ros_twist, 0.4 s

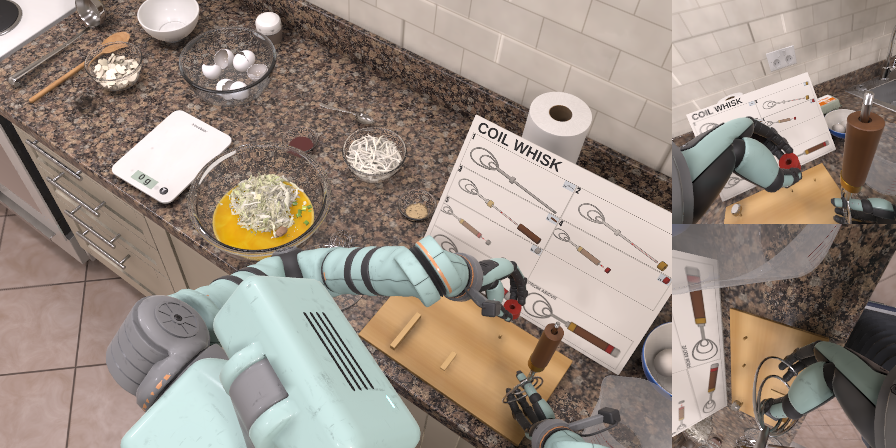R 396 -123 91, 56 82 -9, -5 -8 -100, 42, tips 14 13 105, 19 72 106, 4 64 107. L 420 -65 256, 4 -49 -87, -100 -5 -2, 19, tips 12 -24 104, 18 -55 105, 3 -56 105. Base. Camera -136 -192 1197, 45 37 -81, 61 -79 -2

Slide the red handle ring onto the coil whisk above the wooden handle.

right_twist: {linear: {x: 0.000, y: 0.000, z: 0.000}, angular: {x: 0.00, y: 0.00, z: 0.00}}
right_gripper: {position: 0.027}
right_thumb: {thumb_x: 0.000, thumb_y: 0.000, thumb_z: 0.000}
right_index: {index_x: 0.000, index_y: 0.000, index_z: 0.000}
right_middle: {middle_x: 0.000, middle_y: 0.000, middle_z: 0.000}
left_twist: {linear: {x: -0.099, y: -0.067, z: 0.188}, angular: {x: 0.03, y: -0.01, z: -0.48}}
left_gripper: {position: 0.004}
left_thumb: {thumb_x: 0.000, thumb_y: 0.000, thumb_z: 0.000}
left_index: {index_x: 0.000, index_y: 0.000, index_z: 0.000}
left_middle: {middle_x: 0.000, middle_y: 0.000, middle_z: 0.000}
cmd_vel: {linear: {x: 0.000, y: 0.000}, angular: {z: 0.000}}
